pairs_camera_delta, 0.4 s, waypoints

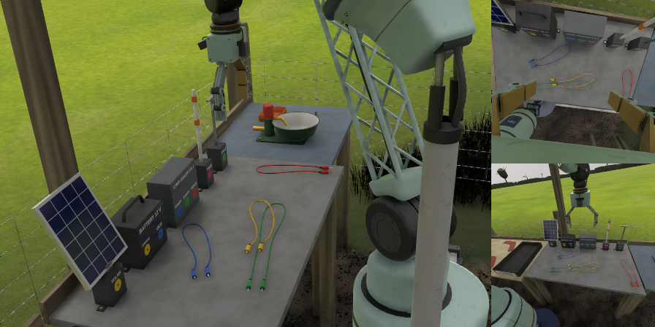R -39 -166 1754, 7 89 44, 33 -44 84, 176. Base. Camera 1858, -7 -89 -44

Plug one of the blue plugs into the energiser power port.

position x=+7 y=+95 z=+47 | base forward=+0 left=+0 turn_left=+0.0
